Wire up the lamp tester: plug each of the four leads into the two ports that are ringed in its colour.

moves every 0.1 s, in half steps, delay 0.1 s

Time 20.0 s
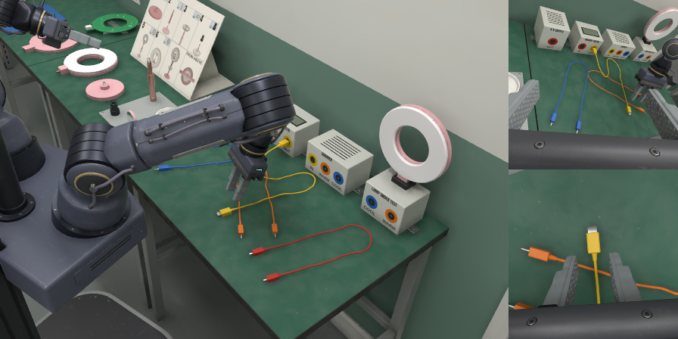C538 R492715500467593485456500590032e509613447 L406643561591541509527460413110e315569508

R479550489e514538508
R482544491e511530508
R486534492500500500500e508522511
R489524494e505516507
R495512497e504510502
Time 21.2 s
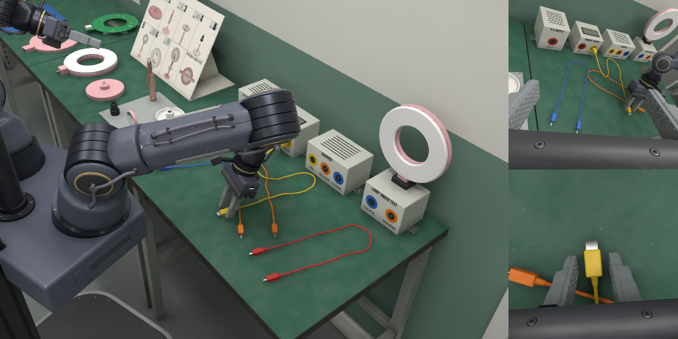C538 R488727498466593484456500590028e512621449 L406643561591541509527460413110e315569509

hold
hold
R498498499
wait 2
R505464503500502500500
R512434507500508500500
R518430512500520500500
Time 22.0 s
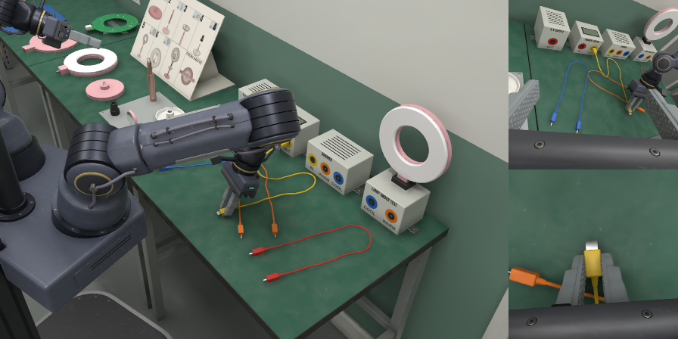C538 R489722499466593484457500590016e510617447 L406643561591541509527460413110e315569509

R521444516500534500500
R528462520499548502500
R531476523500556500500
R532482524500562500500
R532484524500564500500
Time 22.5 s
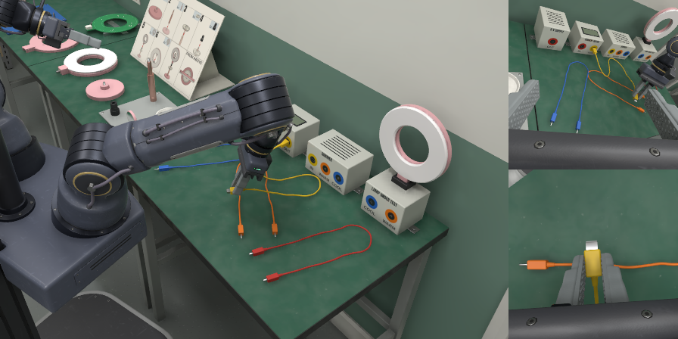C538 R496711504463593498495500600016e507610442 L406643561591541509527460413110e315569509

R532488524502564501500
R534490525502564501500e493492483
R533490527502566501500e493492487
R533490527500566500500
R532492524500564500500
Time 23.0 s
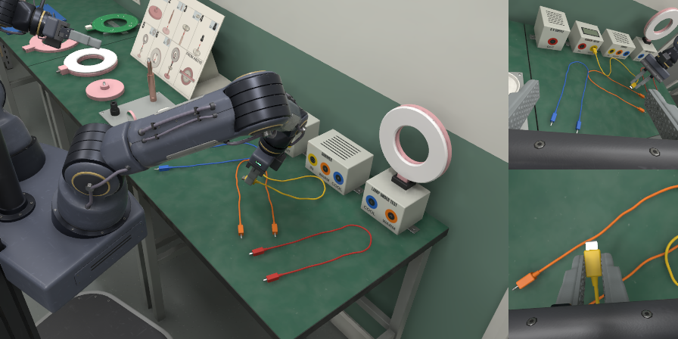C538 R505708511467592520552500585016e505607439 L406643561591541509527460413110e315570508

R532494526500564500500
R532496524500564500500
R532496524503564499500
R532498526503564499500
R533500527500564500500
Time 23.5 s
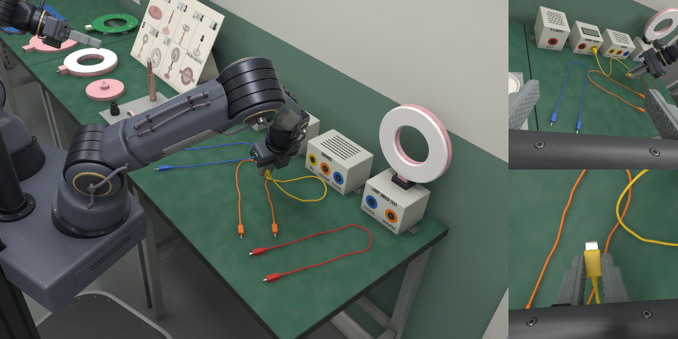C538 R514707518484592536591500542016e502601443 L406643561591541509527460413110e315570508

R533504527500566500500
R534504525501566498500
R532506524501566498500
R532506526500566500500
R532510526500566500500
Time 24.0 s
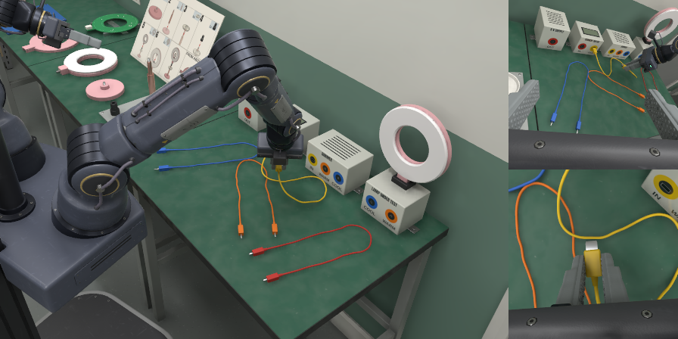C538 R524709525507592539599500483016e497595458 L406643561591541509527460413110e315570508

R532510524500564500500
R534512525500564500500
R536512526501560498500
R538516527501550498500
R539518530501540498500
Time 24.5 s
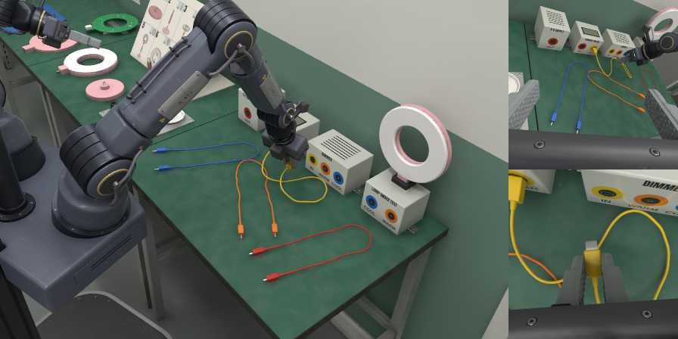C538 R533712532527592530575500434016e488595483 L406643561591541509527460413110e315570508

R538520527500526500500
R532518524500512500500
R520512513
hold
hold
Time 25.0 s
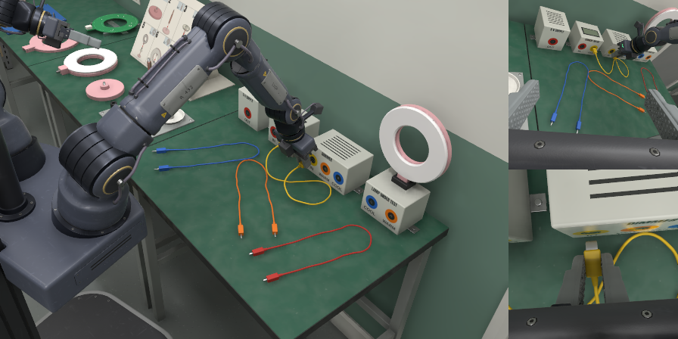C538 R541717538531592525563500422016e488601491 L406643561591541509527460413110e315570508

hold
hold
R501498503
R504498505499502502500
R506498506
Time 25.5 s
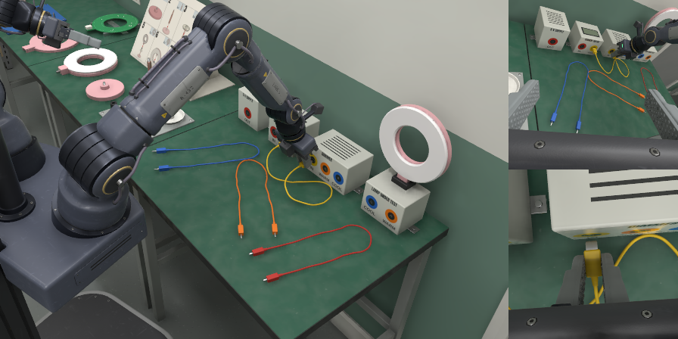C538 R541717539531592524563500422016e488601491 L406643561591541509527460413110e315570508

R506498506
R506500506
R506498506
R511498508
R518498514
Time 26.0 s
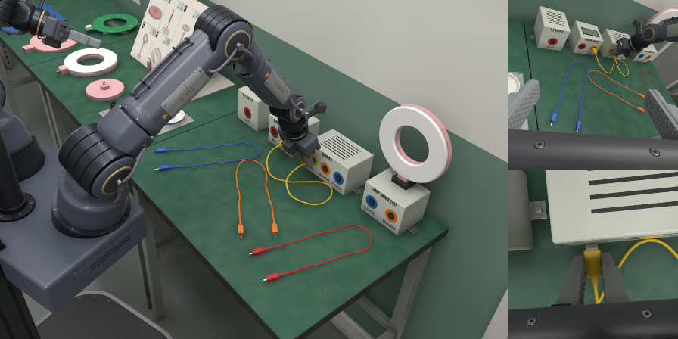C538 R543717540530592524562500422016e489603491 L406643561591541509527460413110e315570508

R522498518
R524498519
R519498515
R518498514
R508498506
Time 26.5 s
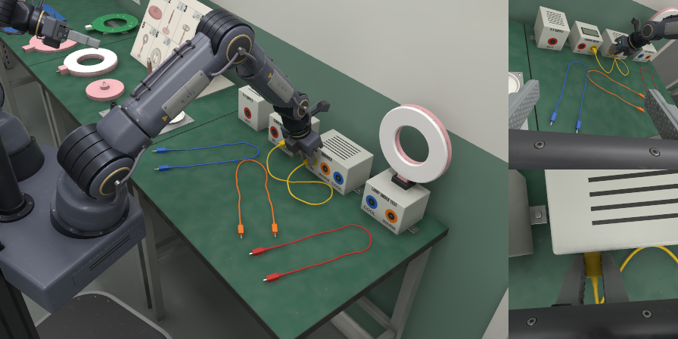C538 R544717541529593523562500422016e490604491 L406643561591541509527460413110e315570508

R498498499
R496498498
R496498498
hold
hold
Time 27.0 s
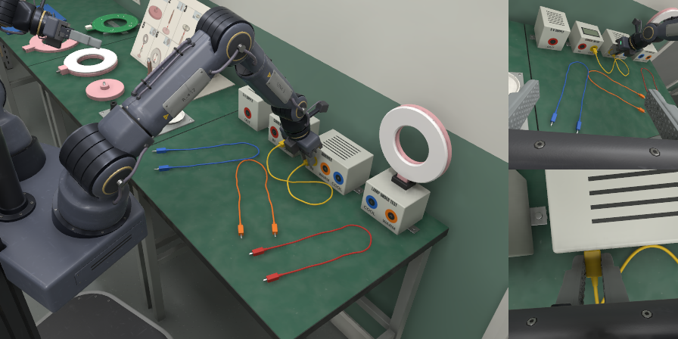C538 R544717541531592524562500422016e489603492 L406643561591541509527460413110e315570508

R496498498502500501516
hold
hold
hold
hold
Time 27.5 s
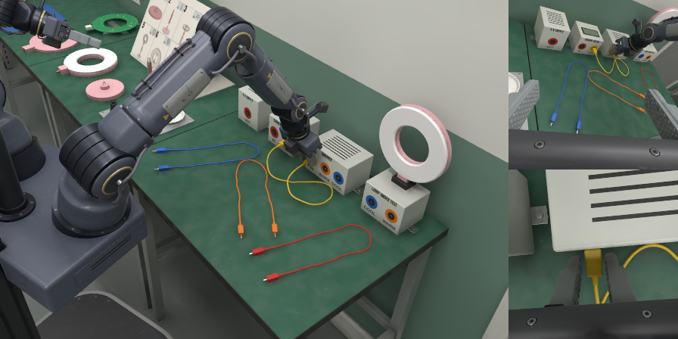C538 R543717541530592525562500422032e489603491 L406643561591541509527460413110e315570508

R501498498
hold
hold
hold
R480472494501492498496
R462448491501484498500
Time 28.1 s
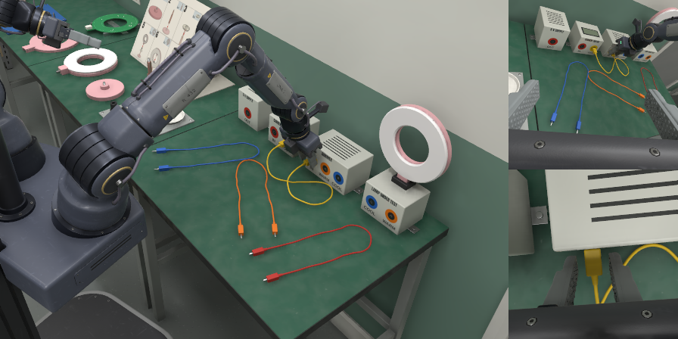C538 R543717541530592525563500422032e489601490 L406643561591541509527460413110e315570508

R448448495501472498500
R439468504500460500500
R430486512500448500500
R423496518500440500500
R420500518503438499500
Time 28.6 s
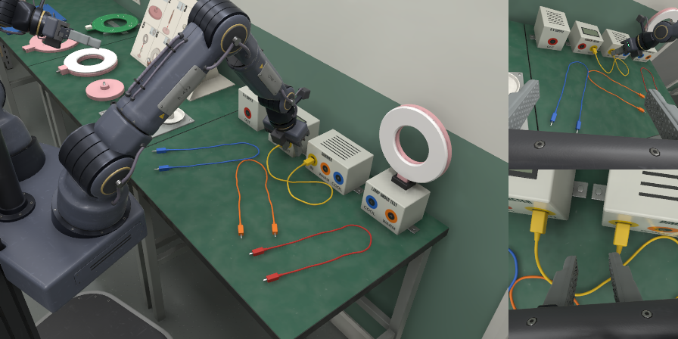C538 R528708542521592534586500448030e489593479 L406643561591541509527459413110e315570508

R422500519503438499500
R421500521502436501500
R419502520502436501500
R420502518502436501500
R420502518502436501500
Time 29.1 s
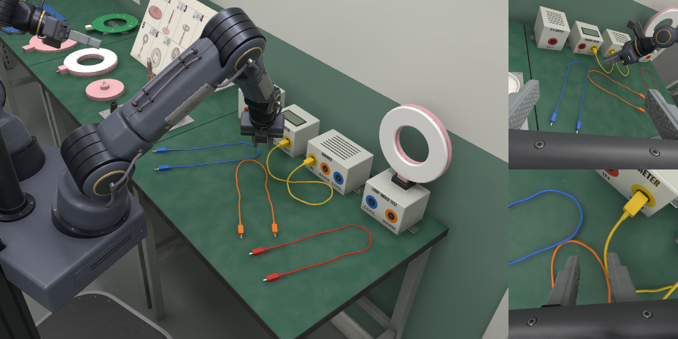C538 R507708547498591541600500504028e497598470 L406643561591541509527460413110e315570508

R422502519502438501500
R421502521502438501500
R419500520502438501500
R419500520502436501500
R420502518502436501500
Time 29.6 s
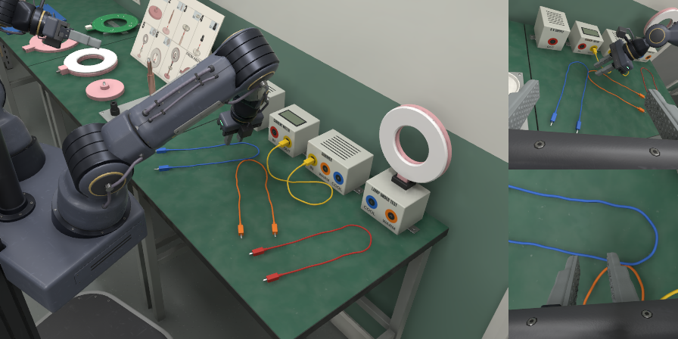C538 R486709553475591535582500558028e502607472 L406643561591541509527460413110e315570508

R419502520502436501500
R421502521502438501500
R419500520501438503500
R422500519499438502500
R420502518502436501500
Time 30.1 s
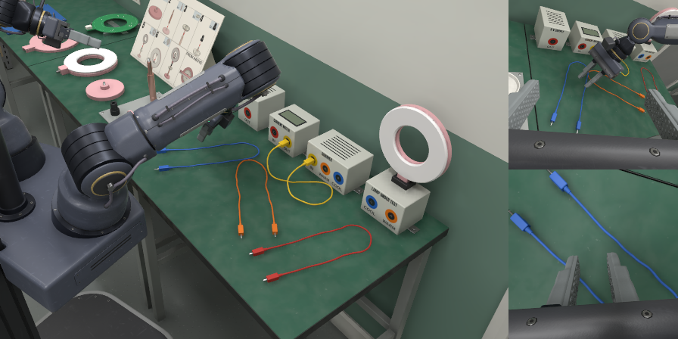C538 R465710558459590516537500593028e501617485 L406643561591541509527460413110e315570508

R421504517502440501500
R424508516500444500500
R429516514499452502500
R438524510501460503500
R464518504502476501500
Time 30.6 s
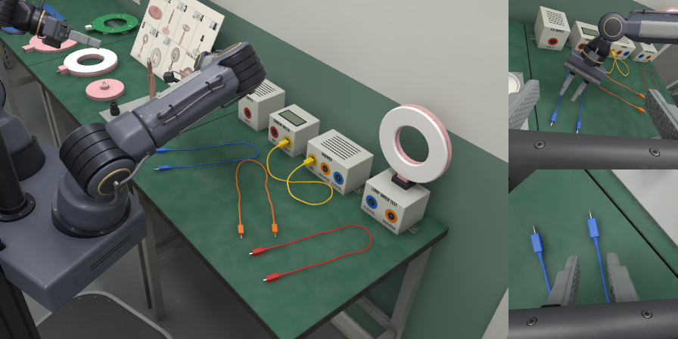C538 R446712563455589493486500599028e494627501 L406643561591541509527459413110e315570508

R487506500
R498500499
Re503506499
hold
hold
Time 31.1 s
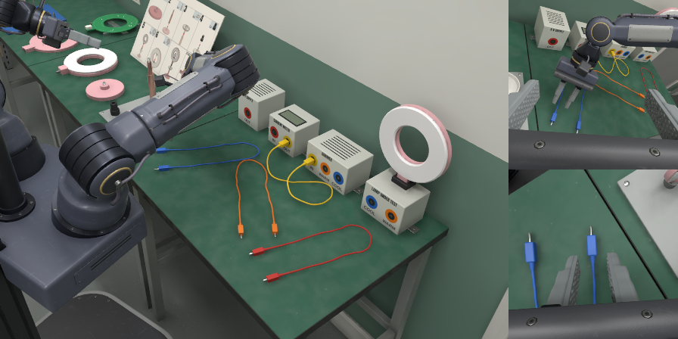C538 R443714564456589491479500598028e493628503 L406643561591541509527459413110e315570508

R489520494500502500500
R481540490
R478548490500502500500
R480540494500502500500
R483532493
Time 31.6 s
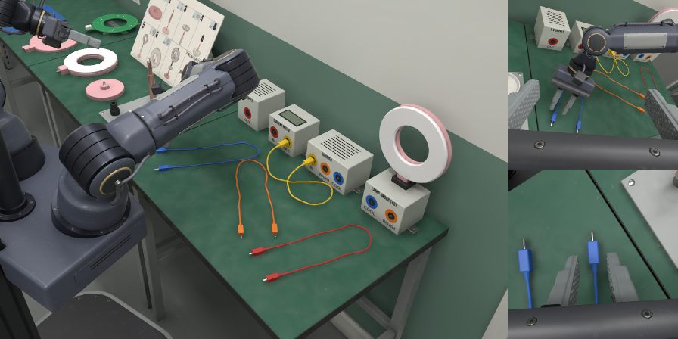C538 R439722563455589491481500598028e492633505 L406643561591541509527459413110e315570508

R488522496
R493512496
hold
hold
R501496498500500500472
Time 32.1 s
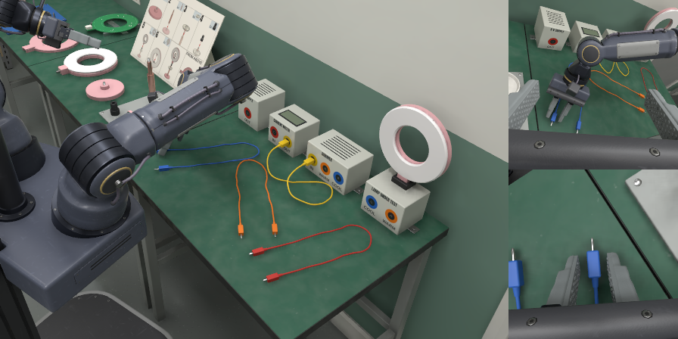C538 R437727562455589491481500598028e492634506 L406643561591541509527459413110e315570508

hold
R500498500
hold
hold
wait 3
R511466497500504500500
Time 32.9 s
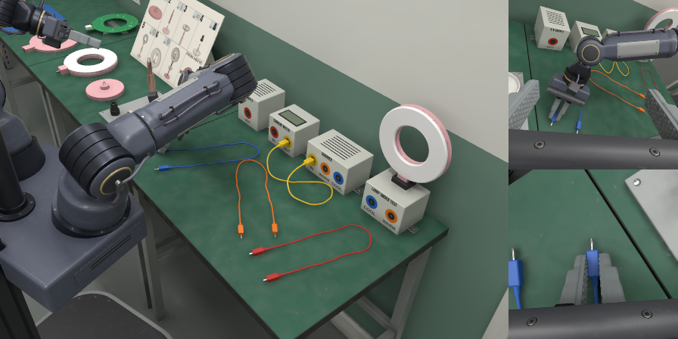C538 R437726562455589491481500598012e492634506 L406643561591541509527459413110e315570508

R523434494500510500500
R542430486500520500500
R557444478500532500500
R572460471500546500500
R583470463502556501500e542458409
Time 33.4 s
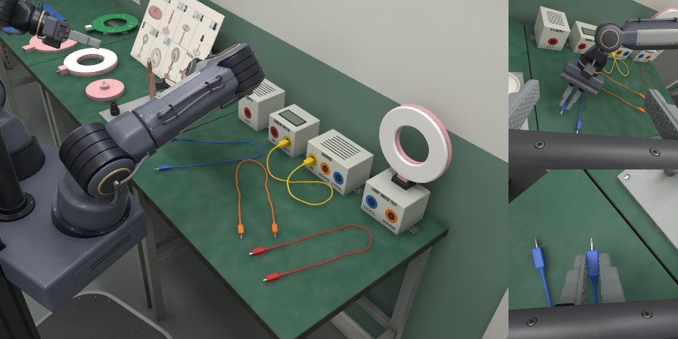C538 R447713559455589500499500600012e498621493 L406643561591541509527459413110e315570508

R591480458502562501500
R592484456499564502500
R593484457499564502500
R593486457500564500500
R590488459500562500500
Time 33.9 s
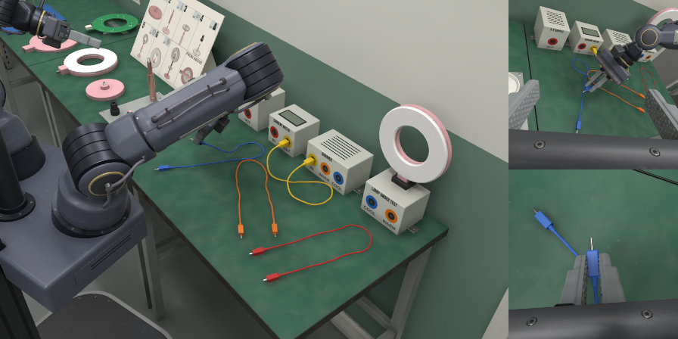C538 R471708548461589525554500584012e504609469 L406643561591541509527459413110e315569508

R591490458500564500500
R591492458500564500500
R592496459500564500500
R590498459500562500500
R592500459500564500500
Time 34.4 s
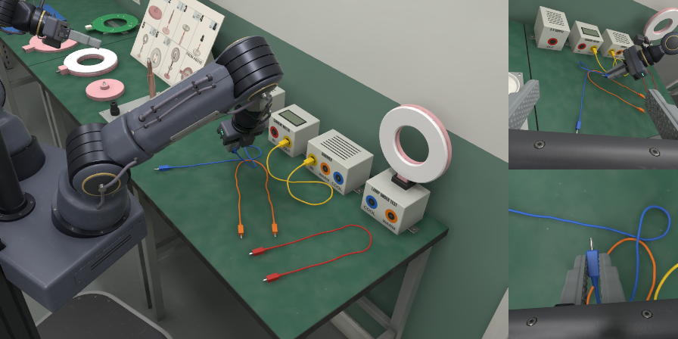C538 R495706537481589542592500540012e501600455 L406643561591541509527460413110e315569509

R591502458501564498500
R593504457501564498500
R593506457500564500500
R591508458500564500500
R593510457498566499500
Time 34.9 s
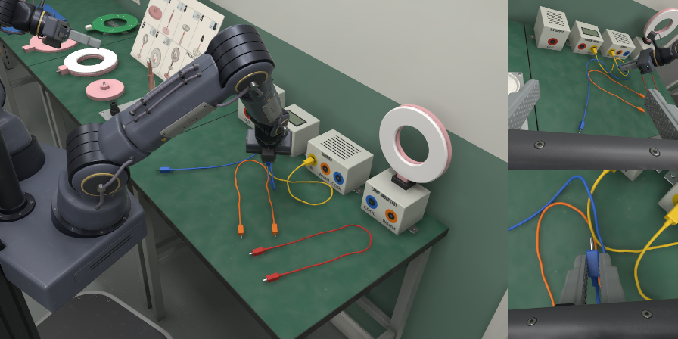C538 R520708526507589546599501483012e497594454 L406643561591541509527460413110e315569509

R592512459499564497500
R589514461501562498500
R587516465500558500500
R578518476498548499500
R569520489499536497500
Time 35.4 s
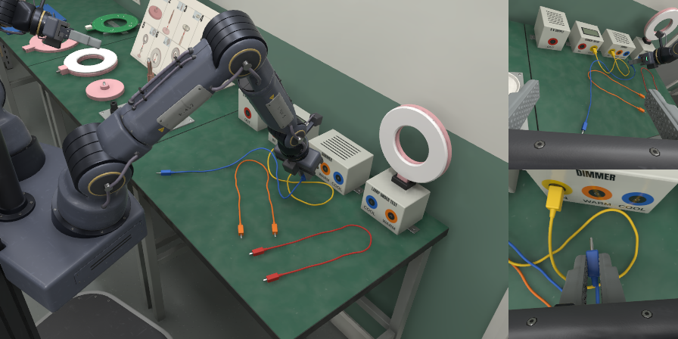C538 R544712516531589535574500433012e495595467 L406643561591541509527460413110e315569508

R556522505501524498500
R544520515500512500500
R523510512
hold
R498498499
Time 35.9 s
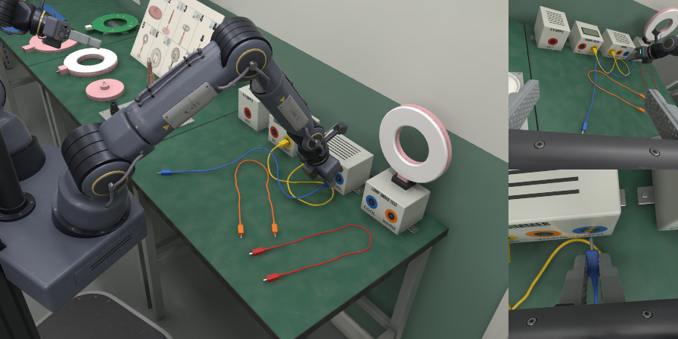C538 R556716518536588529563500422012e498601473 L406643561591541509527460413110e315569508

hold
hold
R501500503500502500500
R502500505
R503500506
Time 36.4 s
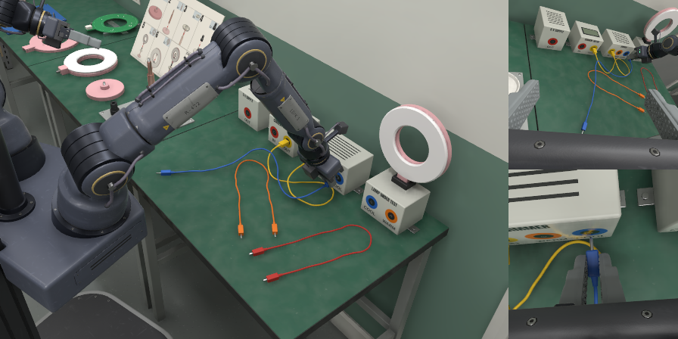C538 R556716519537588529562500422012e498601474 L406643561591541509527460413110e315569508

R504500505
R505500503
R507498504
R511498508
R519498515
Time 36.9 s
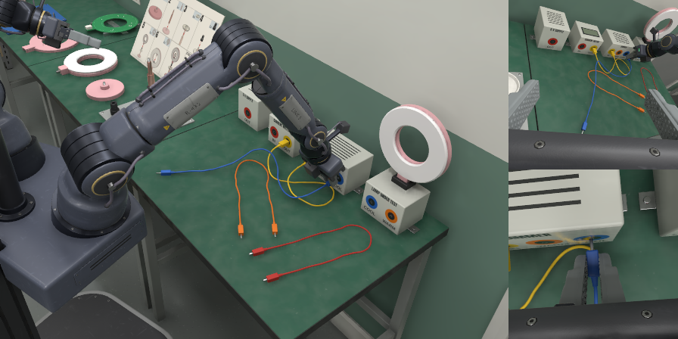C538 R557717520536589528562500422012e498602475 L406643561591541509527460413110e315569509

R527498521
R524500519
R516500513
hold
R505500503
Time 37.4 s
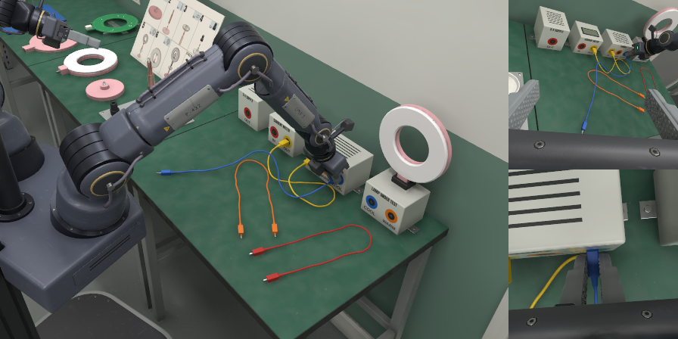C538 R560716522535589528562500422012e499604476 L406643561591541509527460413110e315569509

R498500499
R496500498
R496498498
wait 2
R496498498500500500516
hold
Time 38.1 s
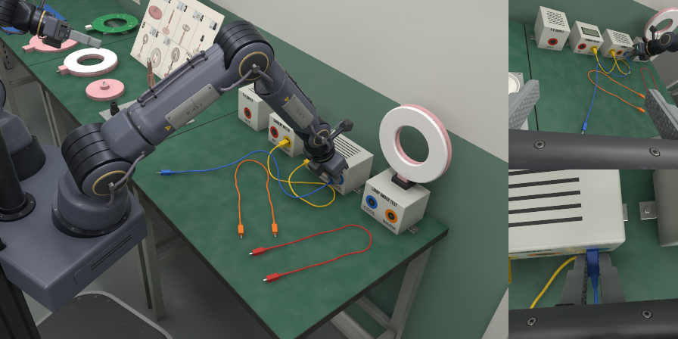C538 R560717522537588529562500422012e498603476 L406643561591541509527460413110e315569508

hold
hold
hold
hold
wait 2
R480474491500494500500
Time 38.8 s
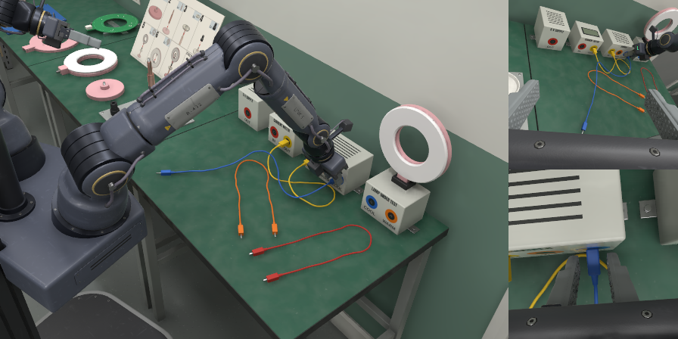C538 R559717521537589529562500422028e498603476 L406643561591541509527460413110e315569508

R459452487500486500500
R442448490500474500500
R432468500500462500500
R423484509500450500500
R418496513499442502500
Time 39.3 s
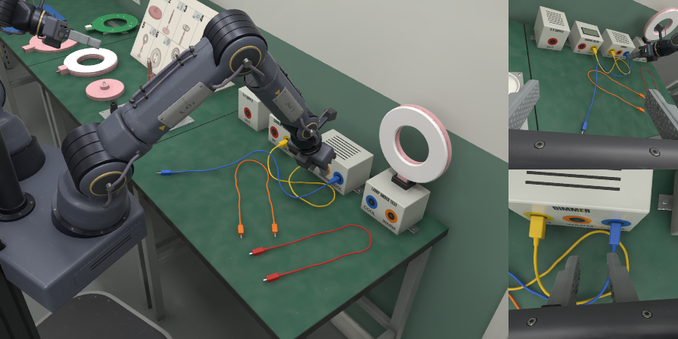C538 R545708521528589537581499441028e496594463 L406643561591541509527460413110e315569508

R413500515499438502500
R413500515500440500500
R413502515500440500500
R413502515500438500500
R413502515500438500500
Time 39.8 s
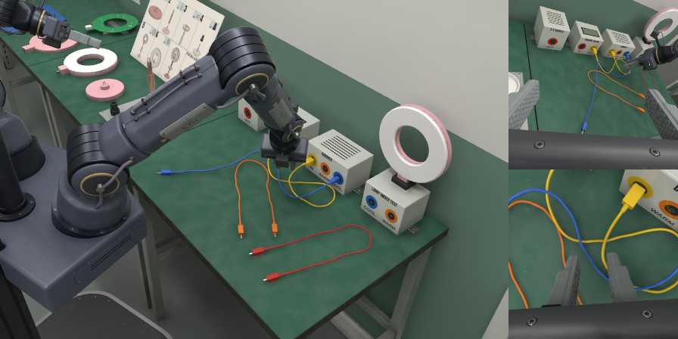C538 R522708525504589545600499494028e500597450 L406643561591541509527460413110e315569509

R411502514499438502500
R415500516499440502500
R413500515500440500500
R410502516500438500500
R413502515500440500500
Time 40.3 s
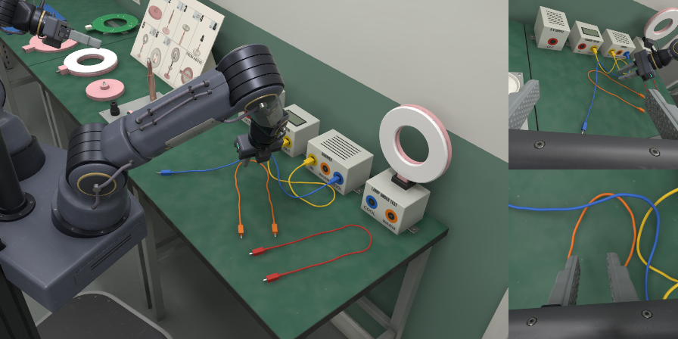C538 R499709529479589540588499548028e503602449 L406643561591541509527460413110e315569509

R412500516500438500500
R411500514500438500500
R411500514500438500500
R413502515500440500500
R413502515498440499500
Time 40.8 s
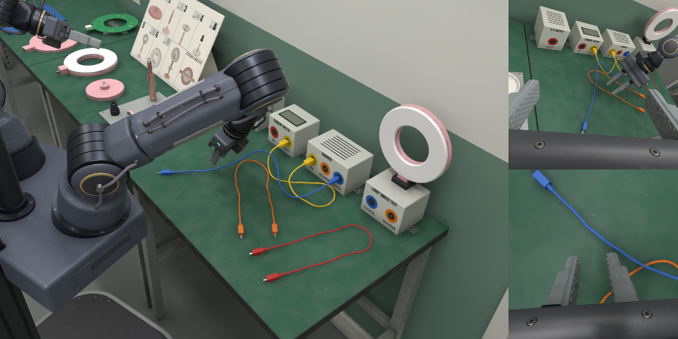C538 R476710533461589522548499588028e506608459 L406643561591541509527460413110e315569509

R416502514498440499500
R416504514500442500500
R416508512500446500500
R423516509500452500500
R433524507500462500500
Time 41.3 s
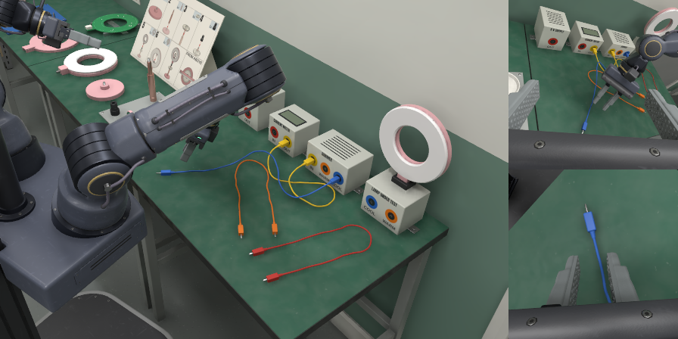C538 R454712537456590500499500600028e504615477 L406643561591541509527460413110e315569508

R460518503500478500500
hold
hold
hold
R490520497500502500500
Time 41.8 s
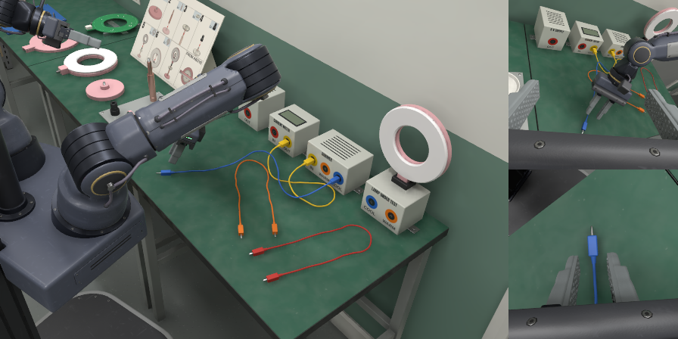C538 R449714537456590495489500599028e503617482 L406643561591541509527460413110e315569508

R482542495
R479548493500502500500
R480540494
R484532496
R488522498
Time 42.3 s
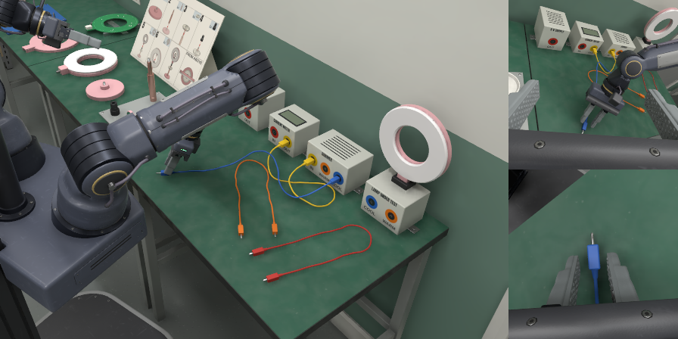C538 R445725536456590496490500600028e503623487 L406643561591541509527460413110e315569508

R494510499
hold
hold
R499498497500500500472
hold
hold
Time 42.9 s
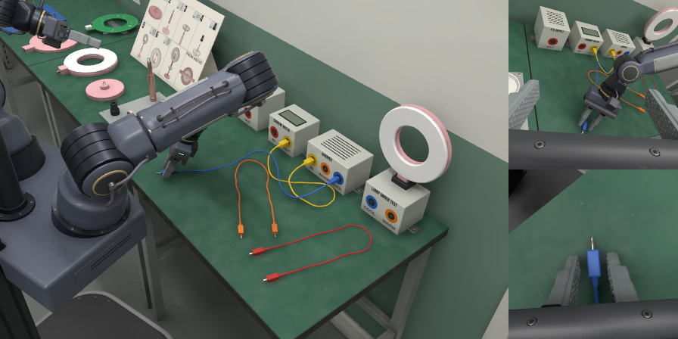C538 R444726536456590496490500600024e502624488 L406643561591541509527459413110e315569508

hold
hold
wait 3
R510466498500504500500
R525436495500508500500e506460458
R542428489500518500500e512452436
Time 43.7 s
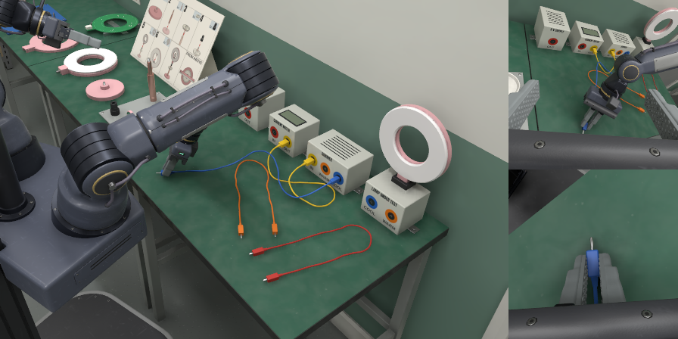C538 R446722536456590497492500600012e503619484 L406643562591541509527459413110e315569508

R556444480500530500500e514458423
R576460472500542500500e513458412
R591472465499552502500
R598480461501560503500
R598484461500560500500
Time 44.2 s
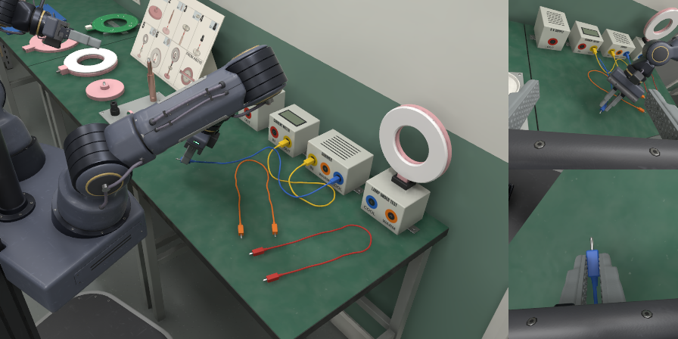C538 R465710530457589512528500596012e505609460 L406643561591541509527460413110e315570508

R600486461500562500500
R600486461500562500500
R603488460500562500500
R603490460500562500500
R600494461500562500500
